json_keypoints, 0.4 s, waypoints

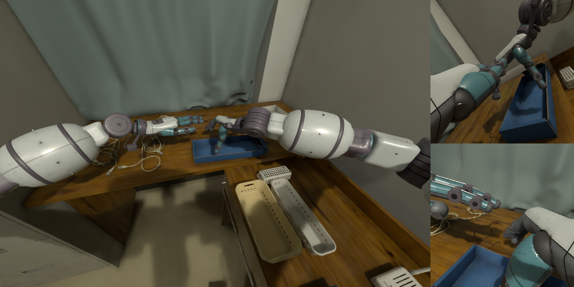R 766 -81 189, 15 45 -88, 96 14 23, 119, tips 22 -14 152, 29 129 154, 5 130 155. L 753 54 204, 20 -46 -86, -34 80 -50, 32, tips 76 -126 92, 37 -174 124, 6 -183 133. Base. Head -9 40. Camera 229 -13 611, 76 -11 -64, -15 -99 0
{"right": {"points": [748.2, -135.6, 294.3, 698.7, -91.0, 172.6, 832.6, -71.8, 204.6], "thumb": [21.9, -13.7, 151.6], "index": [29.4, 129.2, 153.7], "middle": [5.5, 129.6, 154.6]}, "left": {"points": [729.4, 109.5, 308.2, 744.2, 74.8, 191.3, 761.8, 33.4, 217.4], "thumb": [76.3, -125.8, 92.1], "index": [37.1, -173.7, 123.6], "middle": [6.0, -182.7, 133.3]}, "base": [0.0, 0.0, 0.000], "head": [-0.148, 0.699]}

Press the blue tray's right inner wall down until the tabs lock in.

{"right": {"thumb": [21.8, -14.1, 151.9], "index": [29.4, 129.5, 153.8], "middle": [5.6, 129.9, 154.5]}, "left": {"points": [729.4, 109.6, 308.0, 749.6, 62.1, 199.1, 756.4, 46.2, 209.2], "thumb": [46.3, -71.4, 106.8], "index": [25.4, -65.1, 155.6], "middle": [7.8, -56.4, 105.2]}}
